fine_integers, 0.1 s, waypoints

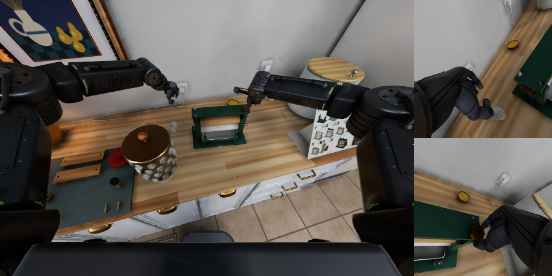R 655 -201 221, 1 5 -100, 92 -40 -1, 13, tips 12 20 105, 13 53 105, 6 38 52, -9 36 47, -18 35 43. L 674 152 251, -4 -8 -100, -97 23 2, 15, tips 14 -20 90, 15 -59 92, 5 -37 62, -8 -34 55, -18 -33 50. Base. Head 0 52. Camera 130 -1 659, 61 0 -79, 0 -100 0
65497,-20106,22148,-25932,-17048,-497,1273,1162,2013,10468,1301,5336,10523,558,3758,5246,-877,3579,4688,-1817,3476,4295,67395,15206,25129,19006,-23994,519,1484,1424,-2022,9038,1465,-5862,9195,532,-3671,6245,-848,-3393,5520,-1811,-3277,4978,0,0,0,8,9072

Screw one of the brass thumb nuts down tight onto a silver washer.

65597,-19953,22366,-25952,-17046,-483,35,1712,3372,10158,1457,4152,10218,557,3767,5250,-896,3602,4654,-1759,3397,4383,67404,15278,25126,18998,-23989,534,1570,1479,-2045,9036,1466,-5867,9191,534,-3672,6171,-851,-3338,5492,-1743,-3202,4928,28,-29,1,-29,9067
